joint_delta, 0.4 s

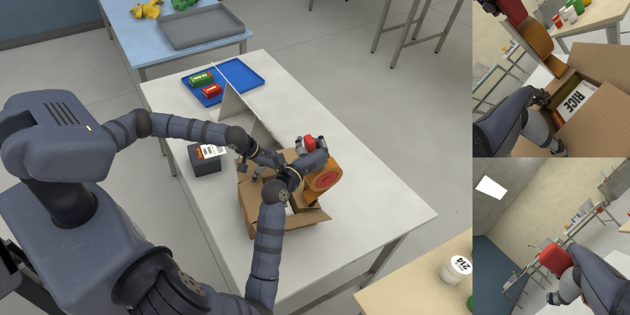R joints 24 12 -23 112 -24 -43 119, 650 -113 367, 79 62 -1, 61 -77 17, 7, tips -3 11 123, 20 34 74, 5 31 74, -8 23 71, -18 27 85. L joints 67 23 -79 86 57 -51 19, 588 -24 137, 4 -4 -100, -69 72 -6, 96, tips 13 11 123, 21 -104 125, 5 -97 125, -12 -99 123, -28 -101 104. Torso joints 710. Base. Camera 28 -435 1024, 46 48 -75, 70 -72 -3

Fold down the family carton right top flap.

R502499499503508485498498t500502500i500501497m500500497r500500497l503499498 L501474489454517493478489t501495501i500500500m498492500r499494498l500498499
